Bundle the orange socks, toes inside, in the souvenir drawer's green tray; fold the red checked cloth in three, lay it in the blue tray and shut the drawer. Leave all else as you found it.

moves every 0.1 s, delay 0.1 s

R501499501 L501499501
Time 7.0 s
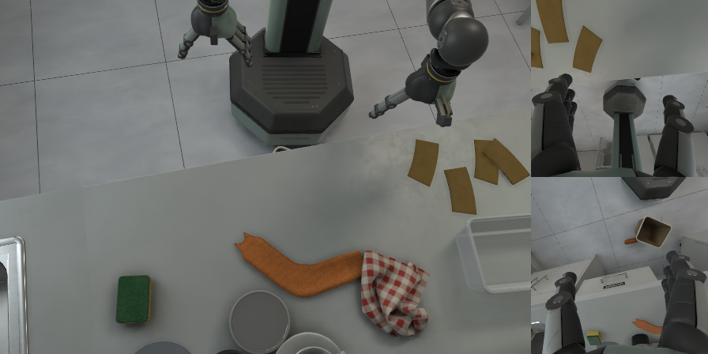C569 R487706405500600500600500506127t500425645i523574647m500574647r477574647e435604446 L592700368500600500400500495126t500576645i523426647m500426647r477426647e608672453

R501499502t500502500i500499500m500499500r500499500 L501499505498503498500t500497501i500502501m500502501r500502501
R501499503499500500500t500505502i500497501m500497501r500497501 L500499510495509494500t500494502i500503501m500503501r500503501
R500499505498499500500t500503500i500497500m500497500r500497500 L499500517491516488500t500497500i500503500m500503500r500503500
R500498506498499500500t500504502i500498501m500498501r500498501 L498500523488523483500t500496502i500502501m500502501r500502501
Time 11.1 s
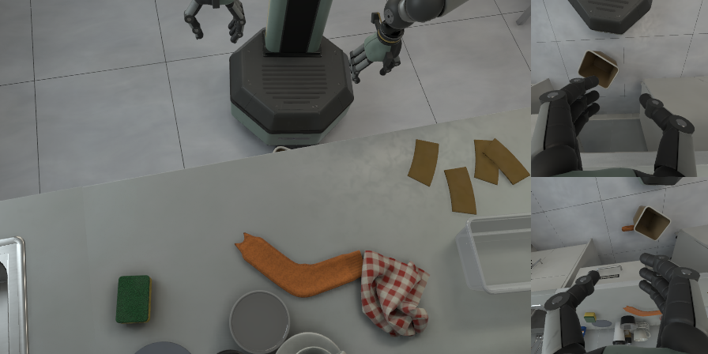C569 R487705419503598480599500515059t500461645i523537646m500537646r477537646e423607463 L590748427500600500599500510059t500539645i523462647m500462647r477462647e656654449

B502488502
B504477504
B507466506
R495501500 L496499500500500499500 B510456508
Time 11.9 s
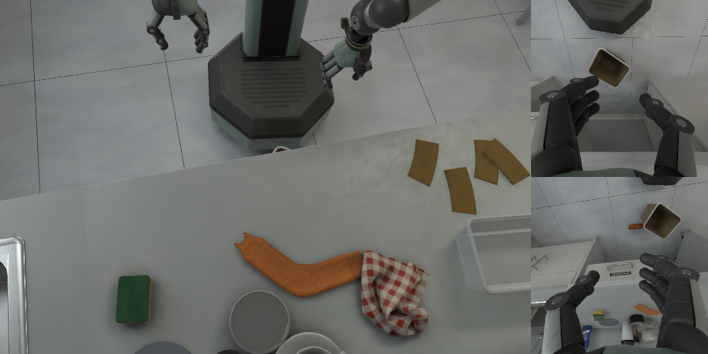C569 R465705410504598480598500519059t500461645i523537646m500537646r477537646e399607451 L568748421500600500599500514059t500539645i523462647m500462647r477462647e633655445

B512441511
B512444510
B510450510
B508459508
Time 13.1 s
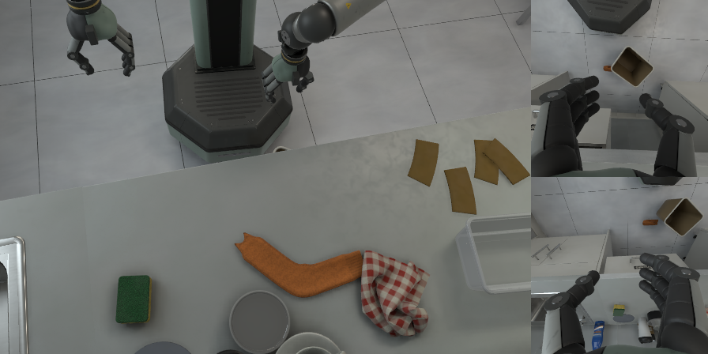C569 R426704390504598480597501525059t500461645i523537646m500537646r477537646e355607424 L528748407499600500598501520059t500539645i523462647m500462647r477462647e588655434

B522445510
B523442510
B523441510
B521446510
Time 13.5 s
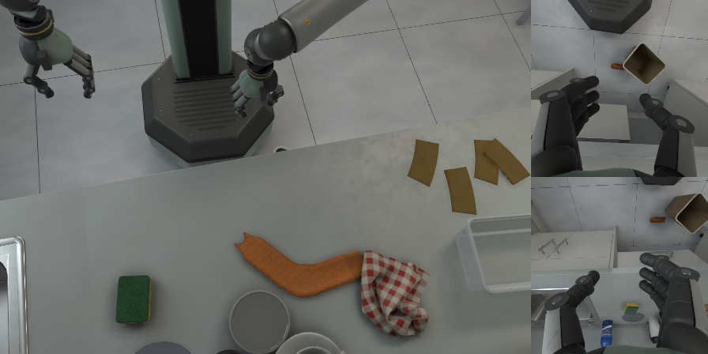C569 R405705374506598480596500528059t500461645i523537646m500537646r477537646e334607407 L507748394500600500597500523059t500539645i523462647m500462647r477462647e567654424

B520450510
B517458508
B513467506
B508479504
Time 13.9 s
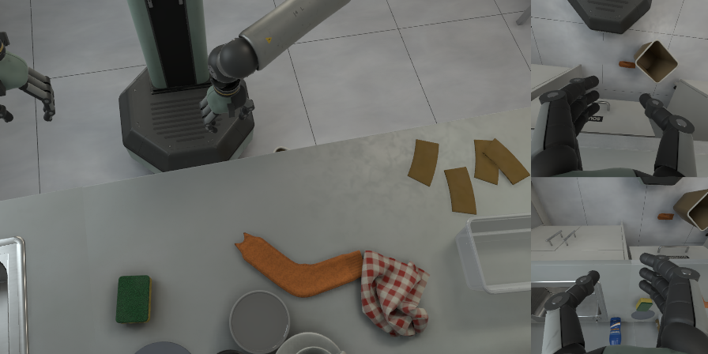C569 R391705362506598480595500530059t500461645i523537646m500537646r477537646e321607395 L492748385500600500597500525059t500539645i523462647m500462647r477462647e554654417

B504491502
hold
hold
hold
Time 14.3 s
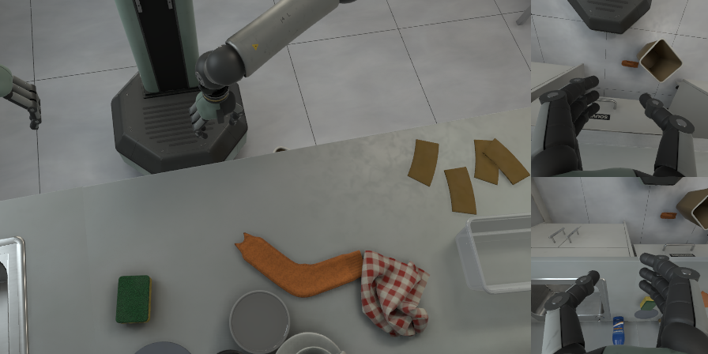C569 R387705359506598480595500531059t500461645i523537646m500537646r477537646e317607391 L488748382500600500597500526059t500539645i523462647m500462647r477462647e550654415

hold
hold
hold
hold
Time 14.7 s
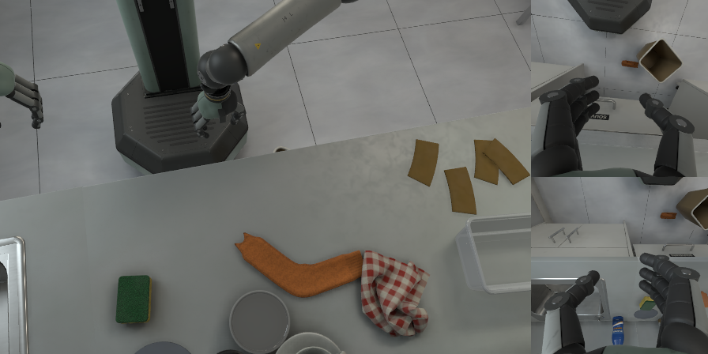C569 R387705358506598480595500531059t500461645i523537646m500537646r477537646e317607391 L488748382500600500597500526059t500539645i523462647m500462647r477462647e550655415

hold
hold
R501500501 L500501501
R500504501e501504499 L500504501e499504499
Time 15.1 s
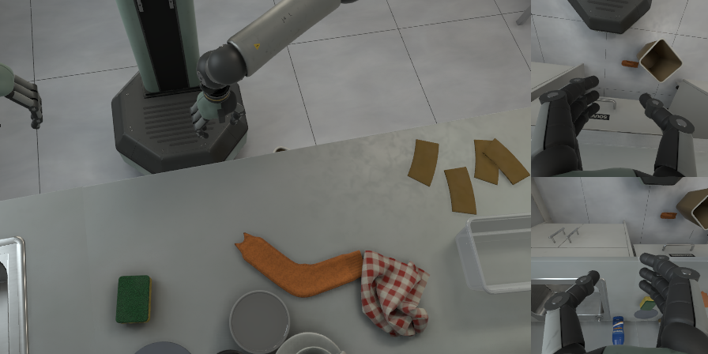C569 R387705358506598480595500531059t500461645i523537646m500537646r477537646e317607391 L488748382500600500597500526059t500539645i523462647m500462647r477462647e550655415

R500507501e501508499 L500507501e500508499
R500510501e501512499 L501510501e500512499
R501513501e501514499 L501513501e500514500
R501516502e501518499 L501516501e499517500
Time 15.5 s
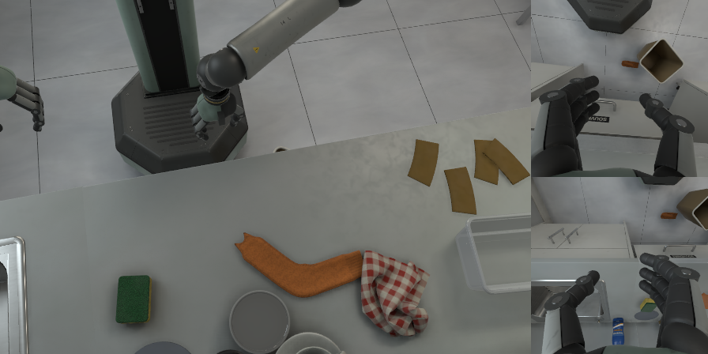C569 R387708358506598480595500531059t500461645i523537646m500537646r477537646e317610391 L488751382500600500597500526059t500539645i523462647m500462647r477462647e550658414

R501518501e501519499 L500519501e499519500
R500522501e501521498 L500523501e499521500
R500523501e502521498 L500523501e499522500
R500524501e501523498 L500523501e499523500
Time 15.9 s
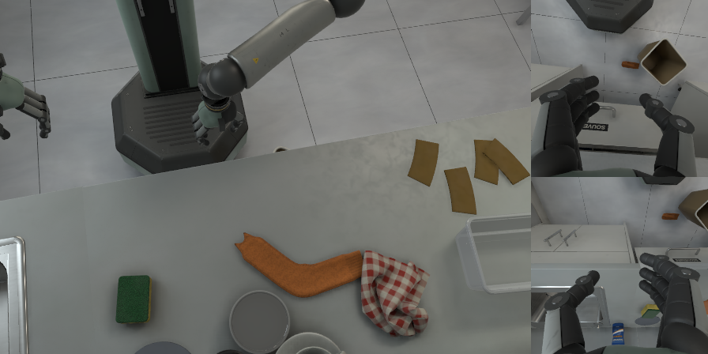C569 R387719358506598480595500531059t500461645i523537646m500537646r477537646e317620391 L488761382500600500597500526059t500539645i523462647m500462647r477462647e549668415

R501521501e501522499 L501522500e499522500
R501520502e501521499 L501521501e499521499
R501519501e501521499 L500519501e500520499
R500519501e501521499 L500519501e500520499
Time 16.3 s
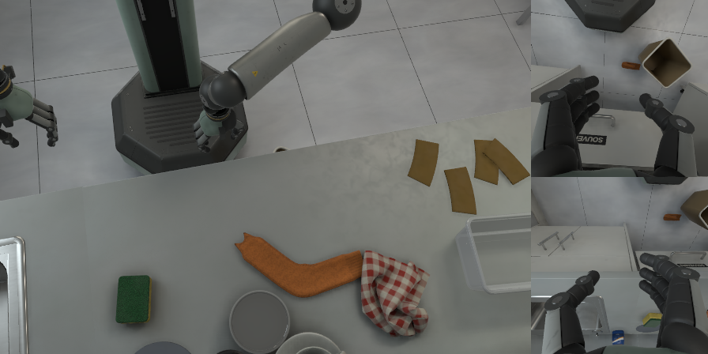C569 R387728358506598480595500531059t500461645i523537646m500537646r477537646e317630391 L488771382500600500597500526059t500539645i523462647m500462647r477462647e549678415

R500520501e501521499 L501520501e500521500
R500520501e501521499 L501521501e499521500
R501519501e501520499 L500519501e499520500
R501518501e501519499 L500518501e499519499
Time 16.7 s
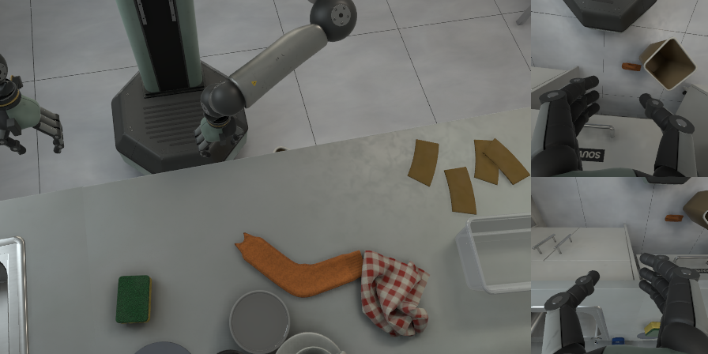C569 R387737358506598480595500531059t500461645i523537646m500537646r477537646e317639391 L488780382500600500597500526059t500539645i523462647m500462647r477462647e549687415

R500518501e501519499 L500518501e500519499
R500520501e501520499 L501520501e500521500
R501520501e501521499 L501520501e500521500
R501519501e501521499 L500520501e499521499
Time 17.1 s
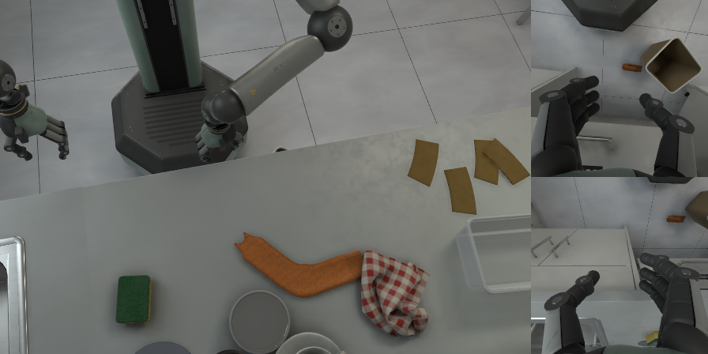C569 R387746358506598480595500531059t500461645i523537646m500537646r477537646e317648391 L488788382500600500597500526059t500539645i523462647m500462647r477462647e549695415

R500520502e501521499 L500520500e499521499
R500520502e501521499 L500521501e499521500
R500518501e501520499 L500518501e500519500
R501517501e501519499 L501517501e500518499
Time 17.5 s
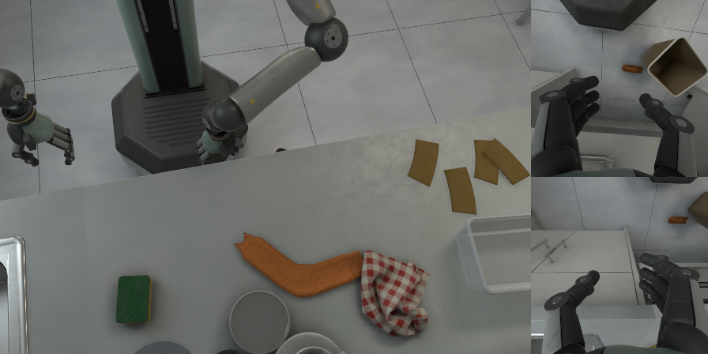C569 R387754358506598480595500531059t500461645i523537646m500537646r477537646e317654391 L488796382500600500597500526059t500539645i523462647m500462647r477462647e549702415

R501518501e501520499 L501519501e500520499
R500520501e501521499 L500521501e499522500
R500520500e501520499 L500520500e499521500
R500520501e501520499 L500520500e499520499
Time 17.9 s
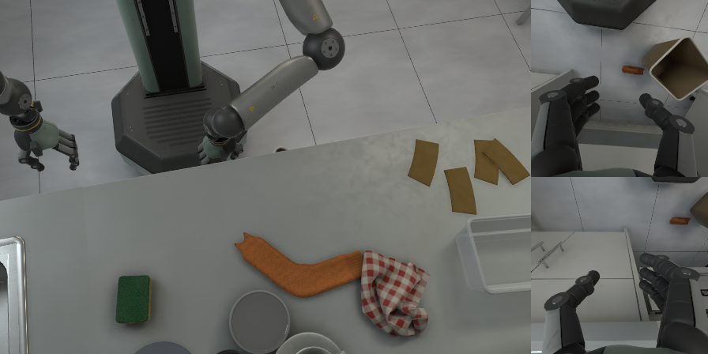C569 R387762358506598480595500531059t500461645i523537646m500537646r477537646e317663391 L488805382500600500597500526059t500539645i523462647m500462647r477462647e549711415

R501519501e501520499 L500519501e500520499
R501519501e501521499 L501520501e500521500
R500520501e501521499 L501521501e500521500
R500522501e501522499 L500522501e499522500
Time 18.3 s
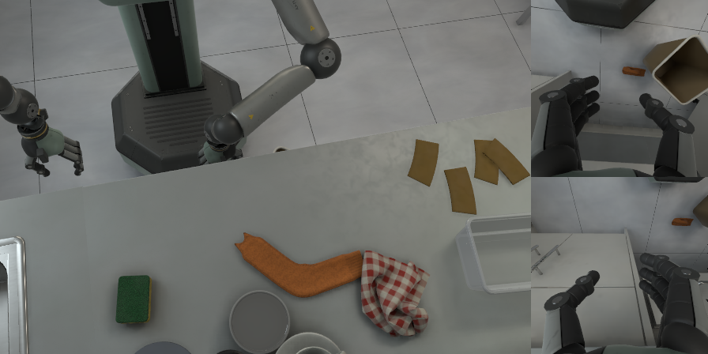C569 R387772358506598480595500531059t500461645i523537646m500537646r477537646e317674391 L488815382500600500597500526059t500539645i523462647m500462647r477462647e549722415

R500519501e501521499 L500519500e500520499
R500520501e501521499 L500520500e500521500
R501520501e501521499 L501520501e500521500
R501520501e501521499 L501520501e500521500
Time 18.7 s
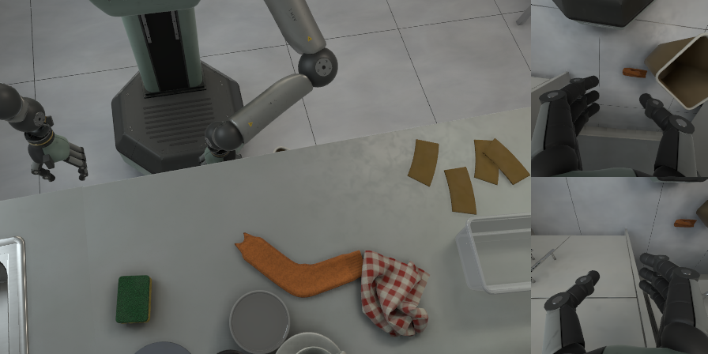C569 R387780358506598480595500531059t500461645i523537646m500537646r477537646e317681391 L488823382500600500597500526059t500539645i523462647m500462647r477462647e549729415

R500519501e501521499 L500520501e500521500
R500520501e501521499 L500520501e499521499
R500520501e501522499 L500521501e499521499
R501520500e501521499 L500520500e499521500
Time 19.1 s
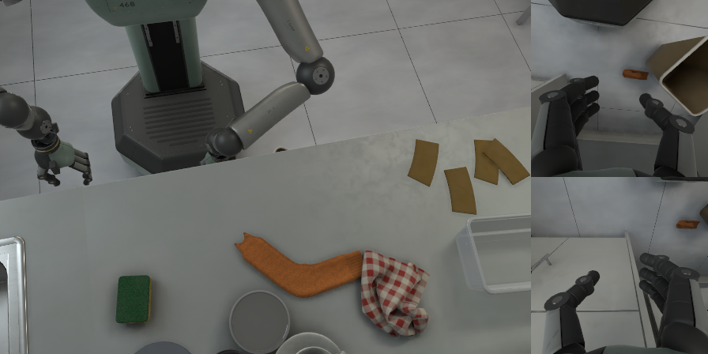C569 R387791358506598480595500531059t500461645i523537646m500537646r477537646e317692391 L488833382500600500597500526059t500539645i523462647m500462647r477462647e549740415

R501519501e501520499 L500519500e500520500
R500519501e501520499 L500519501e500520500
R500517501e500519500 L501518501e500519499
R500515501e500519500 L501516500e500519499
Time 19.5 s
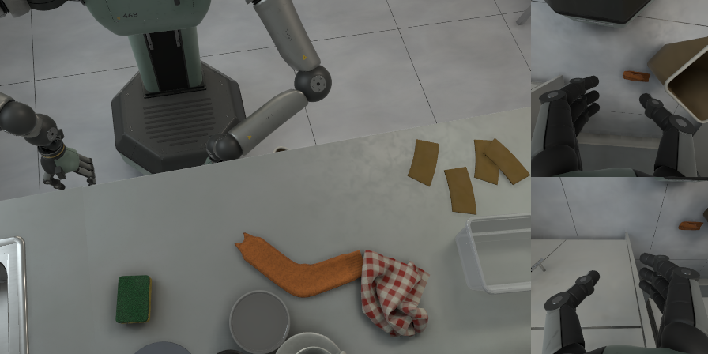C569 R387798358506598480595500531059t500461645i523537646m500537646r477537646e317699391 L488841382500600500597500526059t500539645i523462647m500462647r477462647e549747415

R501512501e500517500 L500513500e501517499
R501509500e501512499 L500509501e500512499
R500506500e501507499 L500506501e500507499
Le499503499
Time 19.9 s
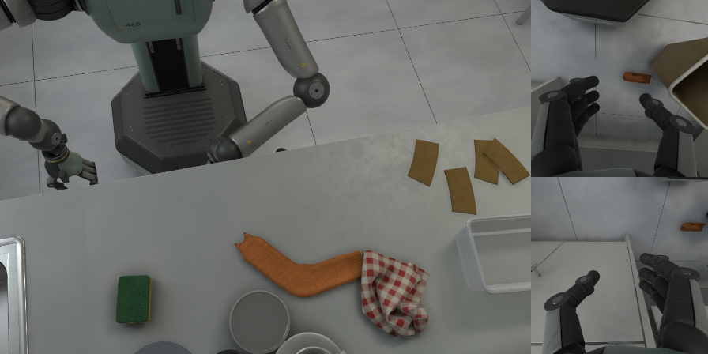C569 R387804358506598480595500531059t500461645i523537646m500537646r477537646e317706391 L488847382500600500597500526059t500539645i523462647m500462647r477462647e550754414

hold
hold
hold
L502510497500500499500e496499495
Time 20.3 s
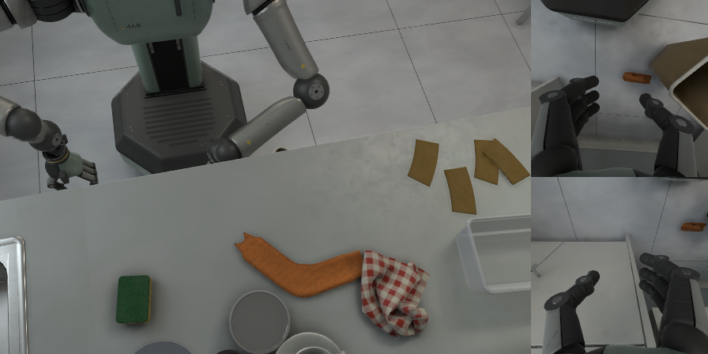C569 R387805358506598480595500531059t500461645i523537646m500537646r477537646e317707391 L488847382500600500597500526059t500539645i523462647m500462647r477462647e550754414

L505521491500501498500e492498491
L509533485501501497500e485503490
L513541480501501496500t500499500i500502500m500502500r500502500e479509491
L516544477501502496500t500496500
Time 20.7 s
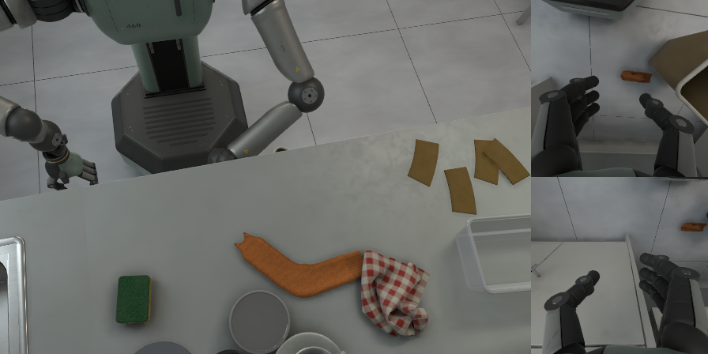C569 R387805358506598480595500531059t500461645i523537646m500537646r477537646e317706391 L491858377504600502597496525059t500539645i523462647m500462647r477462647e546754411

L519540476500502497500t500499500i500501500m500501500r500501500
L517531481500501498500t500498500i500501500m500501500r500501500
L513521487499501498500t500499500i500501500m500501500r500501500
L507510493
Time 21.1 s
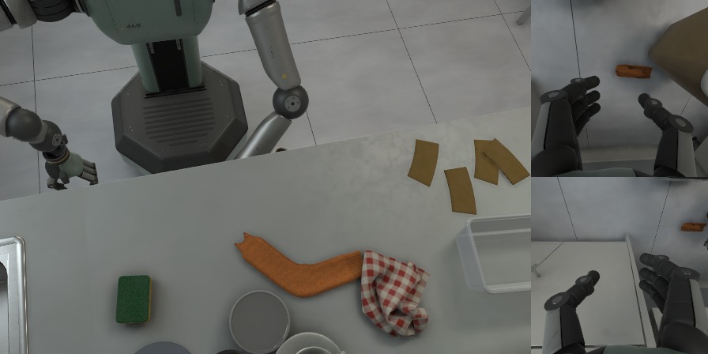C569 R387805358506598480595500531059t500461645i523537646m500537646r477537646e317706391 L497874368508600503597492523056t500537645i523464647m500464647r477464647e536759408

L503503498
hold
hold
R501500501
R501502501e501504499 L500502501e499502499
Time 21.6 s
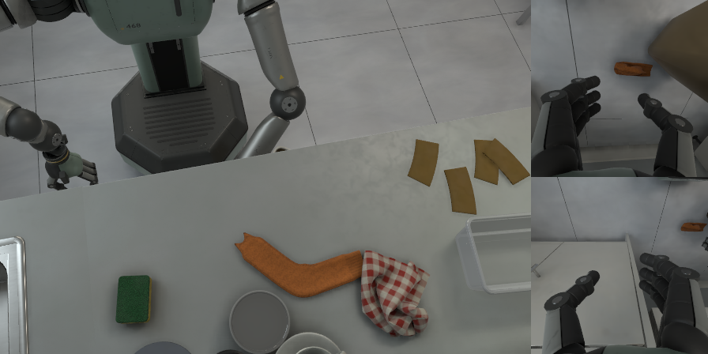C569 R387805358506598480595500531059t500461645i523537646m500537646r477537646e317707391 L499876366509600502597491522055t500537645i523464647m500464647r477464647e534760408

R500507501e501508499 L500507501e499507499
R500512501e501513499 L500512500e499513499
R501516500e501518499 L500516500e499518499
R501520500e501521499 L500521500e498521500
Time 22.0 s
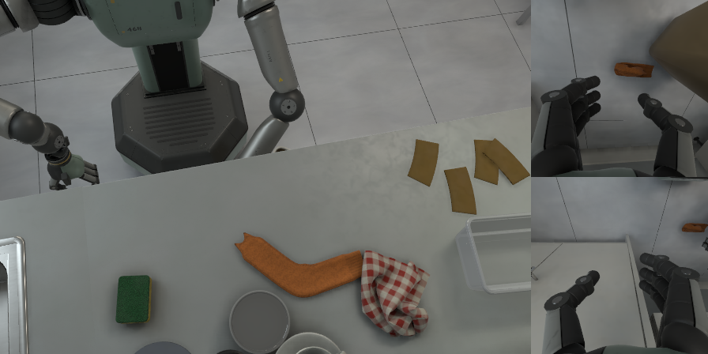C569 R387811358506598480595500531059t500461645i523537646m500537646r477537646e317712391 L499881366509600502597491523055t500537645i523464647m500464647r477464647e534765408

R500524501e501522499 L500525501e496523500
R500524501e501522499 L501525501e496523500
R500521501e501521499 L501521501e498521500
R500518501e501520499 L500518500e500519500
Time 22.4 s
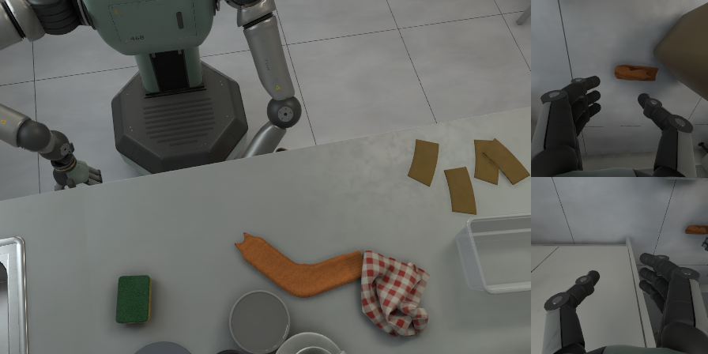C569 R387821358506598480595500531059t500461645i523537646m500537646r477537646e317721391 L499891366509600502597491522055t500537645i523464647m500464647r477464647e533774408

R500518501e501520499 L500518500e500520499
R501520500e501521499 L501520501e500522500
R501521500e501522499 L500521501e499522500
R500519501e501521499 L500519500e499520500
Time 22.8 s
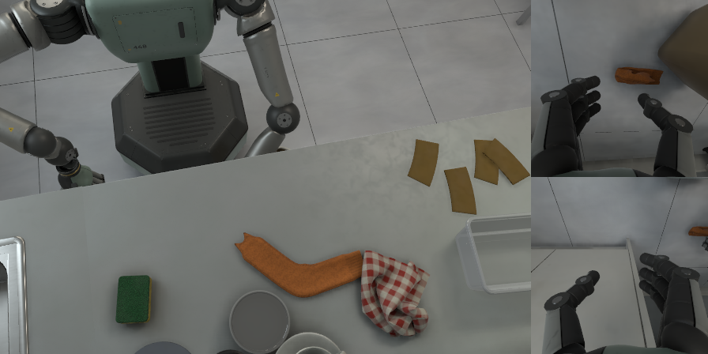C569 R387830358506598480595500531059t500461645i523537646m500537646r477537646e317730391 L499900366509600502597491522055t500537645i523464647m500464647r477464647e533783408

R500518501e500520500 L500519500e499520499
R500519501e501520499 L501519501e499521500
R500519501e501520499 L500519501e499520500
R500518500e501519499 L500518500e499519499
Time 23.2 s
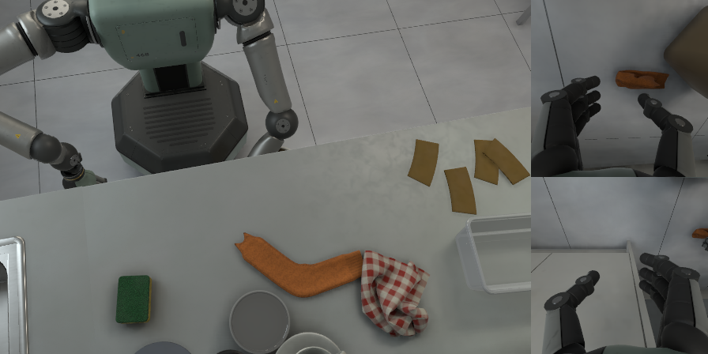C569 R387838359506598480595500531059t500461645i523537646m500537646r477537646e317737391 L499908367509600502597491523055t500537645i523464647m500464647r477464647e533790408

R501518500e501520499 L500518500e499520499
R501519501e501521499 L500520501e499521500
R500519501e501520499 L500520501e499521500
R500519500e501520499 L500519500e499520500
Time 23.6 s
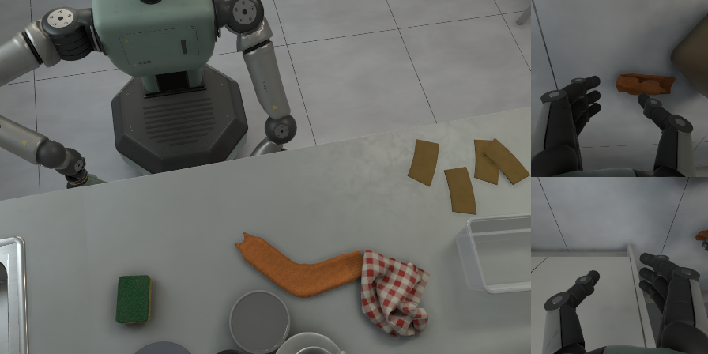C569 R387846359506598480595500531059t500461645i523537646m500537646r477537646e317745391 L499916367509600502597491522055t500537645i523464647m500464647r477464647e533798408

R500519500e501520499 L500519500e499520500
R500518501e501519499 L500518500e499519499
R501518501e501520499 L500519500e499520499
R500518501e500521500 L500518500e500521500
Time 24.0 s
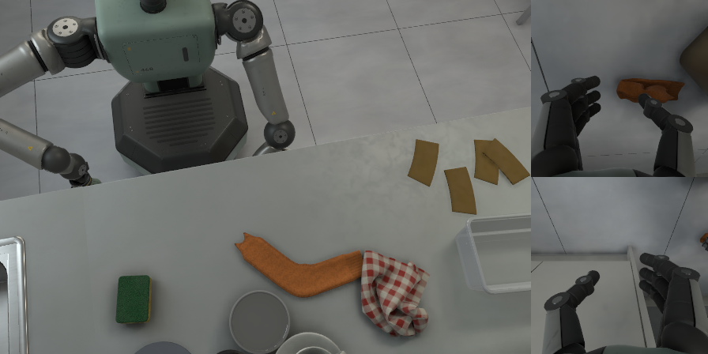C569 R387854358506598480595500531059t500461645i523537646m500537646r477537646e317754391 L499925366509600502597491522055t500537645i523464647m500464647r477464647e533807408

R500515501e500519500 L500515500e502519500
R500509500e500513500 L501509500e503513499
R501503500e500507498 L501504500
Re501502499
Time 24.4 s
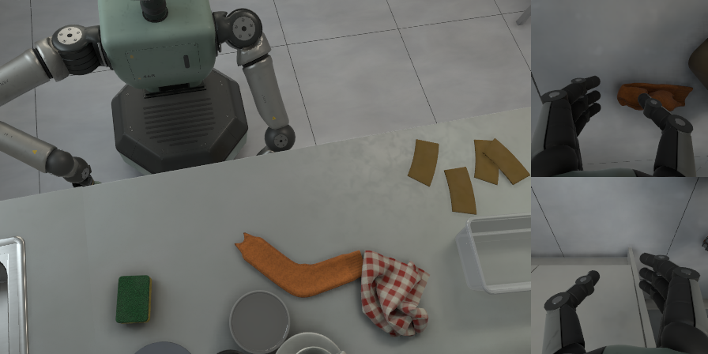C569 R387860358506598480595500531059t500461645i523537646m500537646r477537646e317762391 L499930366509600502597491523055t500537645i523464647m500464647r477464647e535815408

hold
hold
hold
L502501498500500501500t500499500i500501500m500501500r500501500
